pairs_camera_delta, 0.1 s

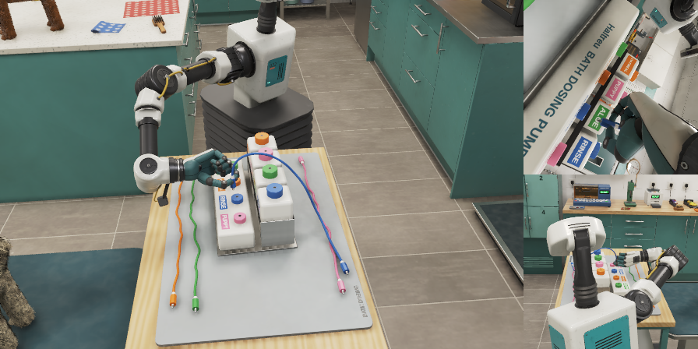R -64 15 1320, 89 34 -29, 44 -52 73, 1, tips 16 34 106, 19 56 109, 7 45 63, -10 43 56, -22 41 51. Base. Camera 1741, -3 -82 -57

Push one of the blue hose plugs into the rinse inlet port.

position x=+11 y=+12 z=+2 rotation rx=-0.2 ry=+0.2 rz=+0.0 grip=-1 thumb thumb_x=+4 thumb_y=+24 thumb_z=-15 index index_x=+7 index_y=-28 index_z=-25 middle middle_x=+0 middle_y=+0 middle_z=+0 ring ring_x=+0 ring_y=-1 ring_z=+0 little little_x=+1 little_y=-1 little_z=+1 | base forward=+0 left=+0 turn_left=+0.0
